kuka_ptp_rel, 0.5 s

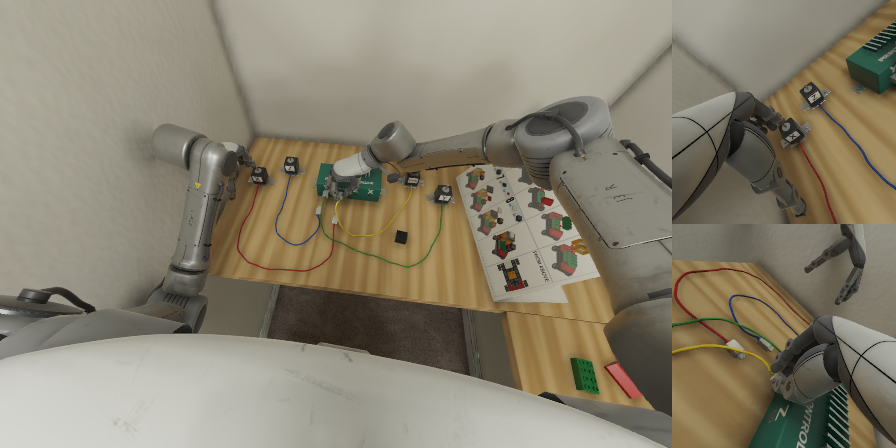R joints 80 23 -116 62 -7 35 73, 614 80 42, 0 13 -99, -23 97 12, 7, tips 17 39 134, 28 61 136, 7 64 138, -11 46 60. L joints 11 18 2 123 16 -96 11, 558 353 122, 0 0 -100, -100 0 0, 104, tips 9 10 133, 25 -112 135, 6 -113 135, -11 -113 131. Torso joints 840. Camera 123 13 664, 52 9 -85, 17 -99 0

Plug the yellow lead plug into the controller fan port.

R: PTP_REL {A1 0.36, A2 0.77, A3 0.23, A4 1.98, A5 -0.46, A6 -1.28, A7 0.37}
R: GRIP(24.7)
R: SET_thumb({thumb_x -9.2, thumb_y -58.9, thumb_z 28.3})
R: SET_index({index_x 6.5, index_y 39.4, index_z 12.5})
R: SET_middle({middle_x 2.3, middle_y 39.5, middle_z 15.6})
R: SET_ring({ring_x 0.0, ring_y -1.7, ring_z 8.3})
L: PTP_REL {A1 -0.09, A2 -0.01, A3 0.03, A4 0.18, A5 0.01, A6 -0.05, A7 0.00}
